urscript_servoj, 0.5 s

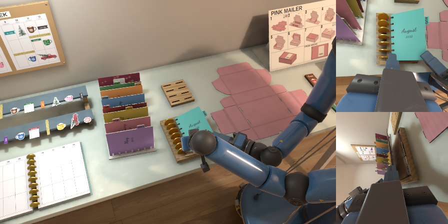R joints -38 -13 111 -76 -80 154, 462 -189 73, 75 -63 -20, -32 -8 -94, 1. L joints -27 35 78 30 -93 -54, 572 -154 98, 2 -57 -82, -100 -5 0, 0. Torso joints 588. Base. Camera 759 470 1035, -10 -64 -77, -99 12 3
servoj([-0.6591, -0.2338, 1.9446, -1.3350, -1.3918, 2.6924]) # right
rq_move(253) # right
servoj([-0.4629, 0.6034, 1.3607, 0.5219, -1.6315, -0.9382]) # left
rq_move(255) # left
set_torso([0.588])
set_base([0.000, 0.000, 0.0000])

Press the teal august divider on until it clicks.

servoj([-0.6340, -0.1941, 1.8996, -1.3303, -1.3627, 2.6919]) # right
rq_move(255) # right
servoj([-0.5813, 0.6942, 1.1194, 0.4830, -1.4441, -0.9119]) # left
set_base([0.000, 0.000, -0.0001])
